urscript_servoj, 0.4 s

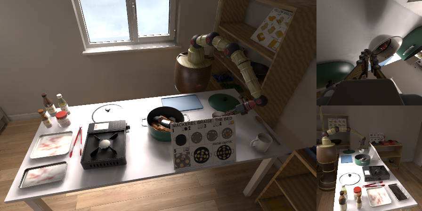R joints -13 67 15 45 -26 88 9, 694 26 89, -41 -54 -74, 33 -84 43, 4. Torso joints 241. Base. Camera 1599 -663 1022, -76 14 -63, 19 98 -1
servoj([-0.2202, 1.1621, 0.2596, 0.7877, -0.4499, 1.5384, 0.1493])
rq_move(248)
set_torso([0.241])
set_base([0.000, 0.000, 0.0000])

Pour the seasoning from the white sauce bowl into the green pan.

servoj([-0.2544, 1.2152, 0.2521, 0.7506, -0.4444, 1.5261, 0.1549])
rq_move(255)
set_base([0.000, 0.000, -0.0001])
